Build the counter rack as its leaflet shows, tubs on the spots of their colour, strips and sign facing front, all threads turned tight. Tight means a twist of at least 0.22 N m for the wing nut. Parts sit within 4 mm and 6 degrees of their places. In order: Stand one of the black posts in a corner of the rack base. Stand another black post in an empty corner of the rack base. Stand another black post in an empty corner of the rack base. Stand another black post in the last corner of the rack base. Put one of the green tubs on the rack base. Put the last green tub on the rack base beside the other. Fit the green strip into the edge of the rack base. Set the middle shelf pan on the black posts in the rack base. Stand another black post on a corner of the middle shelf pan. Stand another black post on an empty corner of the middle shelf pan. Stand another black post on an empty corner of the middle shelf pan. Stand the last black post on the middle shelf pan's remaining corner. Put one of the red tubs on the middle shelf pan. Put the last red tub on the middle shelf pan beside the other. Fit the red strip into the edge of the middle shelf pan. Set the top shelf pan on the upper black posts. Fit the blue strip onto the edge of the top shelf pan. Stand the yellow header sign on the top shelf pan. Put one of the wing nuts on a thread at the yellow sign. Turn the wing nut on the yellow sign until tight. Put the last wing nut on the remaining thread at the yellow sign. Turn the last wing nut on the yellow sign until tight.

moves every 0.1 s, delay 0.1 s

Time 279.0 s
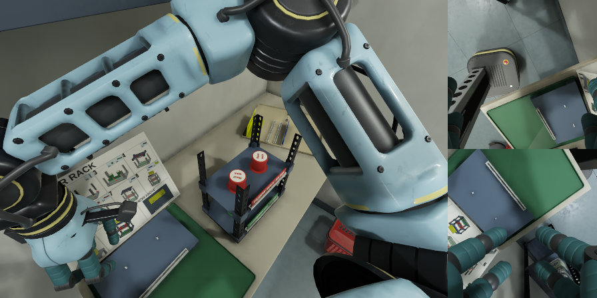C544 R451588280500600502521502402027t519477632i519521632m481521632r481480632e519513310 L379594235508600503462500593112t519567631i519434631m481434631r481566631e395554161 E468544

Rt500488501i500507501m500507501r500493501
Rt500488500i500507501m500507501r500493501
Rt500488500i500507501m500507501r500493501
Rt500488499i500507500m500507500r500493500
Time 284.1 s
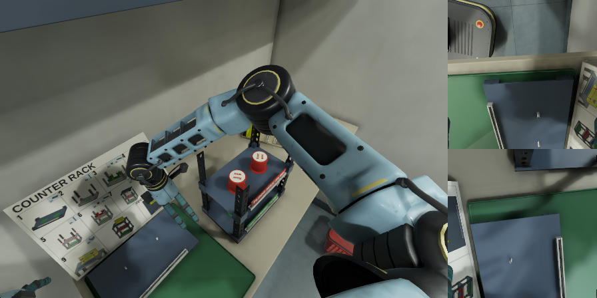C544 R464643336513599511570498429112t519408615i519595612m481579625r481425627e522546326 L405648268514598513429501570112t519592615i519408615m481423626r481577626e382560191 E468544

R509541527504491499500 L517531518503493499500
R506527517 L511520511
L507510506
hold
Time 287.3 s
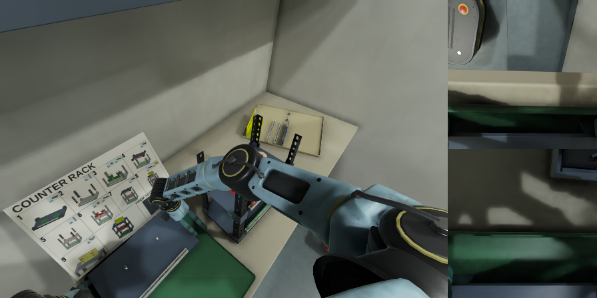C544 R464682345513598517577500436112t519408615i519595612m481579625r481425627e514581315 L410684276514597518423499564112t519592615i519408615m481423625r481577625e387579212 E468544

R496500492m500501499 L507499507m500503503r500497503
R496500492r500499500 L507499507m500505503
Rm500502498 Lm500505504r500497502
R496500492
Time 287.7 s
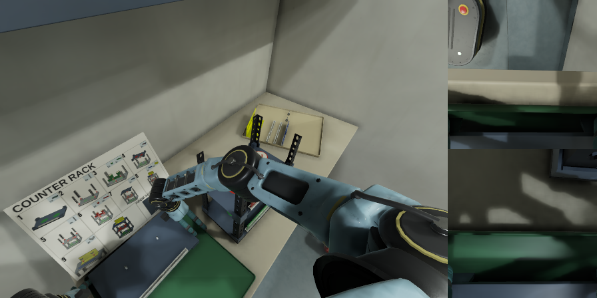C544 R464682345514598517577500436112t519408615i519595612m481578625r481424627e514581315 L411684276514598517423500564112t519592615i519408615m481423626r481577627e387579212 E468544

Rm500503498 Lm500505503r500500499
Lm500495496r500503497
hold
R496499492 L507498507
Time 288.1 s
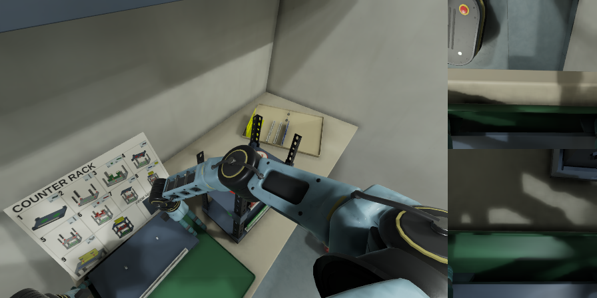C544 R464682345513598517577501437112t519408615i519595612m481579625r481424627e514581315 L411684276514598517423500564112t519592615i519408615m481422626r481577625e387579212 E468544

R496495491 L507495506
R496490491 L507489506
R496481491 L506480506
R496472491 L506470506
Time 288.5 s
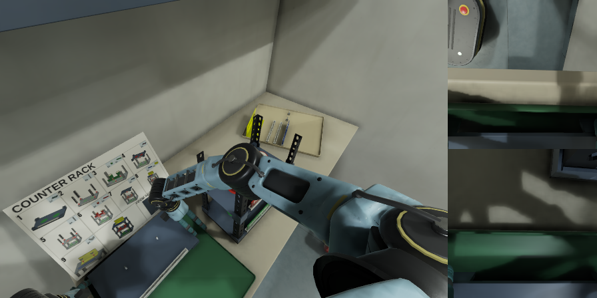C544 R464680344513598517577501437112t519408615i519595612m481578625r481425628e515580315 L411683276513598517423500563112t519592615i519408615m481421625r481577625e387579212 E468544

R495461490 L505459505e492480493
R494452490 L504450505
R493444490 L503442505
R492439490 L502438505
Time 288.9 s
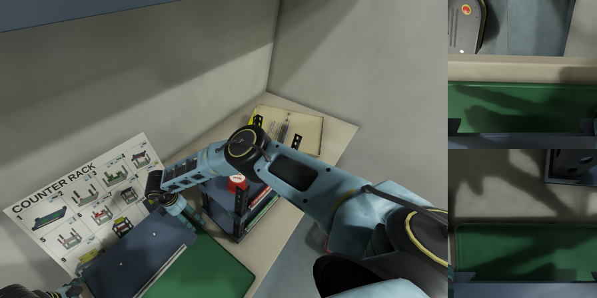C544 R464670344513598518577501437112t519408615i519595612m481578625r481425628e517573320 L410672275513598517423499563112t519592615i519408615m481421625r481576626e384573208 E468544

R492436490 L502435505
R492435490 L503434505
R493434490 L503434505
R494434490 L504433505
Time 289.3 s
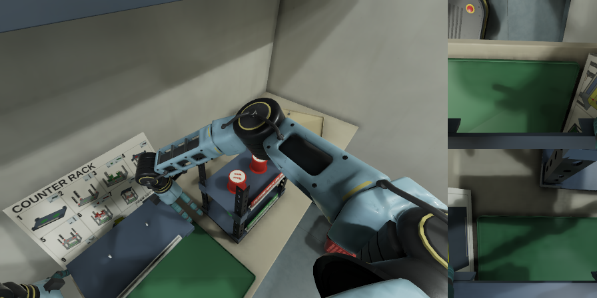C544 R462651344513598518577501437112t519408615i519595612m481578625r481425628e521561325 L409654275513598517423499563112t519592615i519408615m481421625r481576626e382566201 E468544

R494434491 L505433506
R495434491 L506433506e498478493
R496434492e506467500 L507434506
R497434492e505465498 L507434506
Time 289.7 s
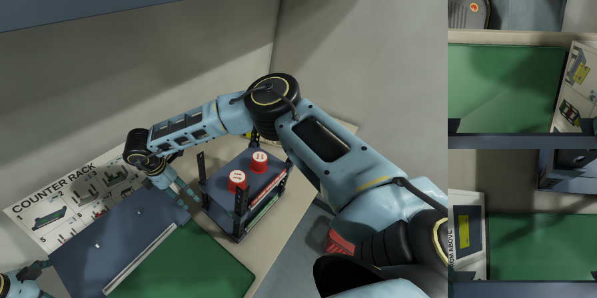C544 R462632343513598518577501437112t519408615i519595612m481578625r481425628e525550327 L408634275513598517423499563112t519592615i519408615m481420625r481576626e381559195 E468544

R497434493 L508434507
R500435494 L510435508m500505502r500499501
R507438498 L517438513500500499500m500507503r500497503
R516443504 L526443518m500508504r500495504
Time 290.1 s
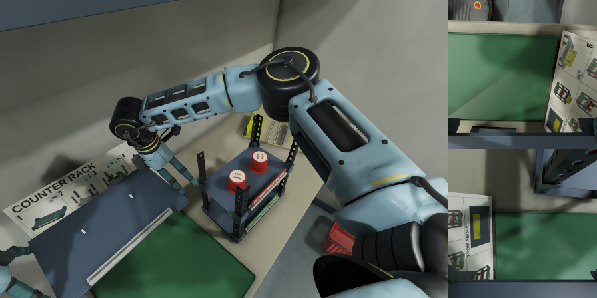C544 R462613344513598517577501437112t519408615i519595612m481578625r481425628e529540327 L409615275513598517423499563112t519592615i519408615m481421624r481576626e381553192 E468544

R528453511 L538452526m500510505
R538463517 L547462532m500509505r500497502
R545472521498501501500m500501500 L553472537501501499500m500507505r500498501e503484556
R549479523 L556479539
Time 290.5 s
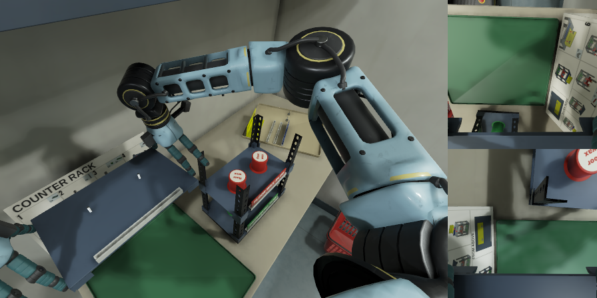C544 R471599348512598517577501437112t519408615i519595612m481579625r481425628e538533328 L419601282514597518423500564112t519592615i519408615m481425627r481575628e381549200 E468544

R555487531500502500500 L553486536500501500500m500496498r500503498
R554492532500502499500 L552491534500501500500r500503498
R541496523 L539495524
hold
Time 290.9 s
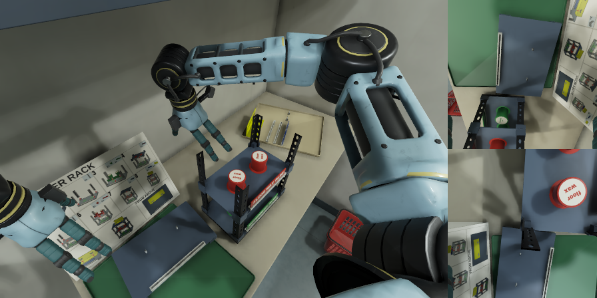C544 R487594358513598516576501435112t519408615i519595612m481579625r481424627e554532328 L435597294514598516424500565112t519592615i519408615m481424626r481577626e384544222 E468544

hold
hold
hold
L500500498
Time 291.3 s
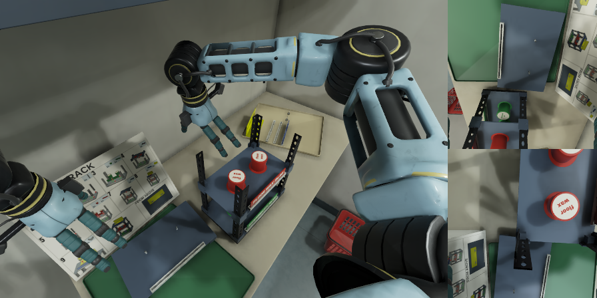C544 R490594359513598516576500435112t519408615i519595612m481579625r481424627e556532328 L438596296514598517424500565112t519592615i519408615m481423626r481577626e385544224 E468544

hold
Lt500497503i500505504m500505502r500495502
L502501500t500469516i500538516m500523505r500477505
L503503500t500463516i500537515
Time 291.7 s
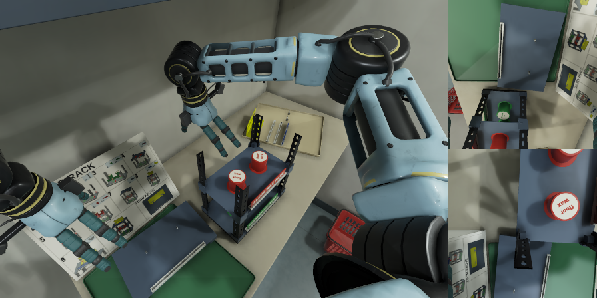C544 R490594359513598516576500435112t519408615i519595612m481579625r481424627e556532328 L438597296514598517424500565112t519584621i519417622m481429628r481570629e385544224 E468544

L505507501500500501500t500470510m500518503
L509512502t500483502i500517502m500514500r500487500
L513518504500501502500t500488500i500514501m500513500r500488500
L517524506499501503500t500488500i500513500m500512500r500488500
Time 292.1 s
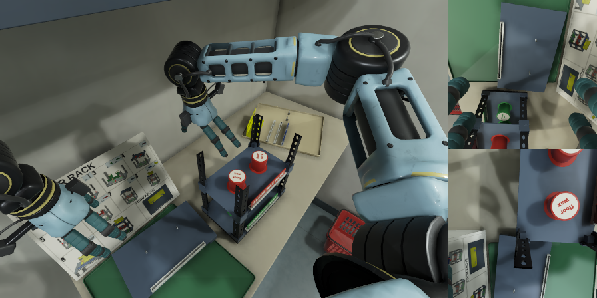C544 R490594359514598516576500435112t519408615i519595612m481579625r481424627e556532328 L439599296514598517424499565090t519553631i519447631m481449631r481552631e386545226 E468544

L521530508499502504500t500488500i500512500m500513500r500488500
L525535509499502504500t500488500i500512500m500512500r500488500
L528538510500502504500t500488500i500512500m500512500r500488500
L529541510500502504500t500488500i500512500m500512500r500488500
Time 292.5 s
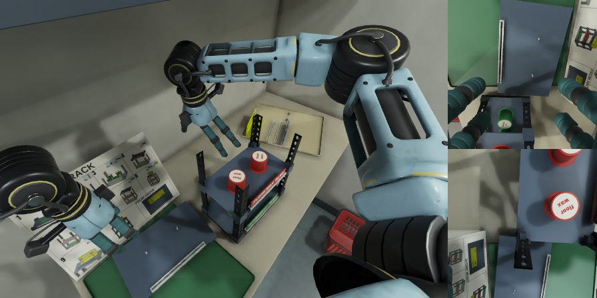C544 R490594359514598516576500435112t519408615i519595612m481579625r481424627e556532328 L445608299510598515425498566060t519537631i519461631m481463631r481538631e388547233 E468544

L530542511500502504500t500488500i500512500m500512500r500488500
L530543511499502505500t500490500i500512500m500510500r500489500
L530543511500502505500t500493499i500511498m500510498r500489498
L531543511500502505500t500497500i500505500m500504500r500495500
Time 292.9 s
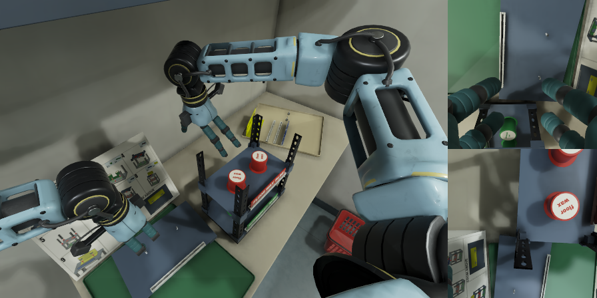C544 R490594359514598516576500435112t519408615i519595612m481579625r481424627e556532328 L454621303506599514427495568032t519524631i519475631m481476631r481525631e395552243 E468544

L531543511500502505500t500492498i500511497m500511497r500489497e531519530
L530543511500502505500t500486495i500520493m500520493r500480493e534519529
L530543511500502504500t500501501i500498501m500498501r500502501
L530543511500502504500
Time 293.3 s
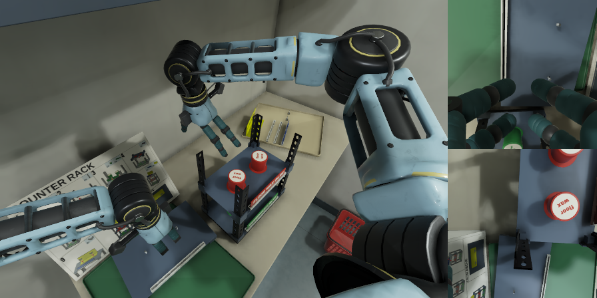C544 R490594359513598516576500435112t519408615i519595612m481579625r481424627e556532328 L463634307501599512429492570007t519513628i519490627m481490627r481510627e404558252 E468544

L530543511500502504500
L530543511500502505500
L528540510500502505500
L526537509501502504500
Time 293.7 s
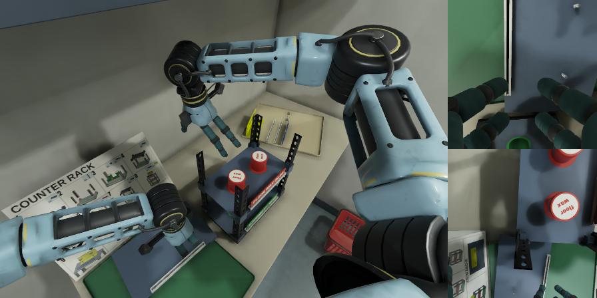C544 R490594359513598516576500435112t519408615i519595612m481579625r481424627e556532328 L473649311496599511431489571026t519521632i519479631m481479631r481521631e419567261 E468544

L522531508501502503500
L518526506501502503500
L513520505
L509514503
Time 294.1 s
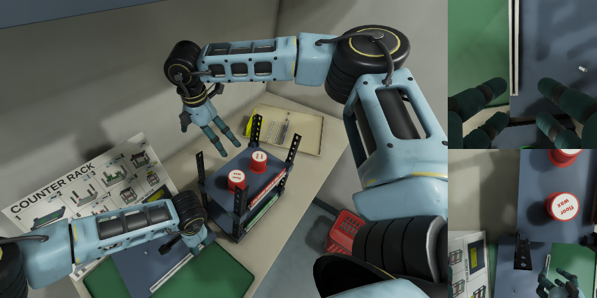C544 R490594359513598516576500435112t519408615i519595612m481579625r481424627e555532328 L479658313493599511433487573027t519521632i519478631m481479631r481521631e427572263 E468544

L506509502
hold
hold
hold
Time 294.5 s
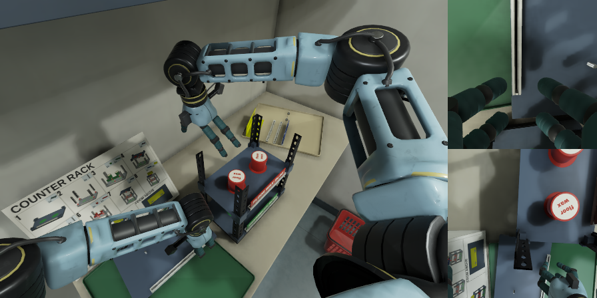C544 R490594359513598516576500435112t519408615i519595612m481579625r481424627e555532328 L481661314492599512433486573027t519521632i519478631m481479631r481521631e431574263 E468544

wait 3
L498499498
L497499497
hold
hold
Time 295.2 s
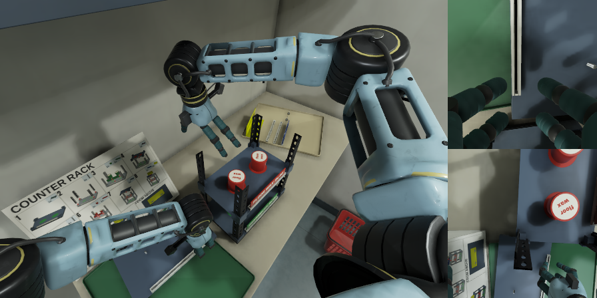C544 R490594359513598516576500435112t519408615i519595612m481579625r481424627e555532328 L480661314492599512433486573027t519521632i519478631m481479631r481521631e431574263 E468544

hold
hold
L500502498
L500505498
L499512498
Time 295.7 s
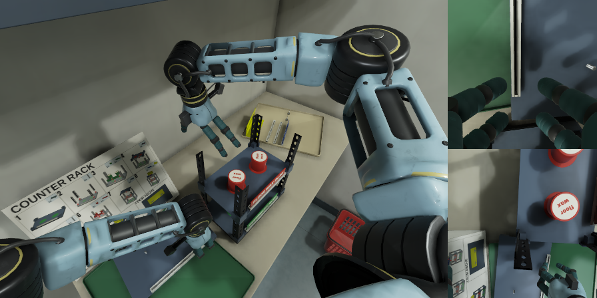C544 R490594359513598516576500435112t519408615i519595612m481579625r481424627e555532328 L480661314492599512433486573027t519521632i519478631m481479631r481521631e430574263 E468544

L499517498
L499524498500500500500
L499529498
L499529498
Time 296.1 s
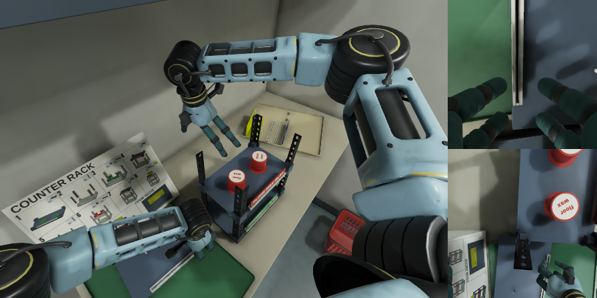C544 R490594359513598516576500435112t519408615i519595612m481579625r481424627e555532328 L480667314492599511433486573027t519521632i519478631m481479631r481521631e432577263 E468544

L500527498500500500500
L500520498
L500514498
L500508498
